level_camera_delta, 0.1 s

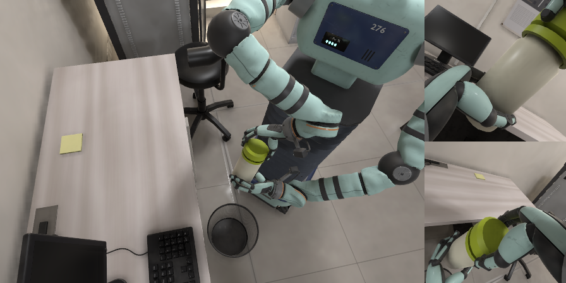R 133 636 316, -22 94 -26, -81 -3 59, 65, tips 13 4 105, 18 82 105, 3 80 106. L 96 748 297, -71 1 70, 66 34 67, 59, tips 14 -5 104, 18 -83 106, 3 -70 105. Camera 1579, 1 88 48, 100 -1 0

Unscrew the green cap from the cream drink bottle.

R501500501512451514485t500534495i499485501m501485499 L500500500500500500485t502466494i499513502m500507499
